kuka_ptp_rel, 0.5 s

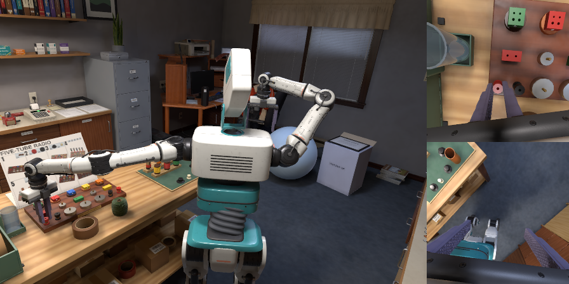R joints 148 35 -108 102 -42 98 -117, 341 -150 406, 0 0 -100, 0 -100 0, 128. L joints 94 124 -107 44 -82 79 166, -77 804 57, 0 0 -100, 92 -40 0, 22. Torso joints 381. Base. Camera -1086 44 884, 93 3 -37, 5 -100 5

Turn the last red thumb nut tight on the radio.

L: PTP_REL {A1 -0.12, A2 0.01, A3 -0.06, A4 0.01, A5 0.14, A6 -0.10, A7 -11.47}
L: GRIP(16.2)
